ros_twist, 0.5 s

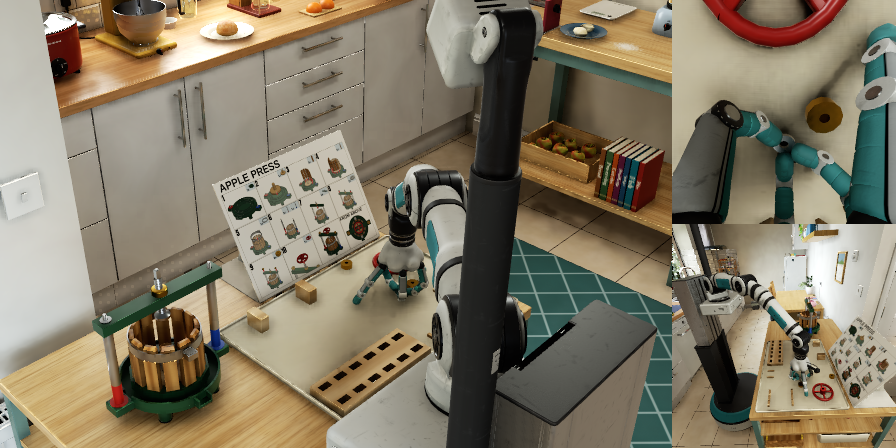R 591 -466 16, 0 0 -100, -99 14 0, 16, tips 0 -17 132, 104 -34 137, 9 12 132, -9 13 132, -104 -34 137. Base. Camera -493 864 1251, 60 -61 -52, -72 -70 0

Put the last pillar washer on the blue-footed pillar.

twist: {linear: {x: 0.000, y: 0.000, z: 0.040}, angular: {x: 0.00, y: 0.00, z: 0.00}}
gripper: {position: 0.001}
thumb: {thumb_x: 0.000, thumb_y: 0.000, thumb_z: 0.000}
index: {index_x: -0.009, index_y: 0.003, index_z: 0.005}
middle: {middle_x: 0.000, middle_y: 0.000, middle_z: 0.000}
ring: {ring_x: 0.000, ring_y: 0.000, ring_z: 0.000}
little: {little_x: 0.015, little_y: 0.005, little_z: 0.009}
cmd_vel: {linear: {x: 0.000, y: 0.000}, angular: {z: 0.000}}
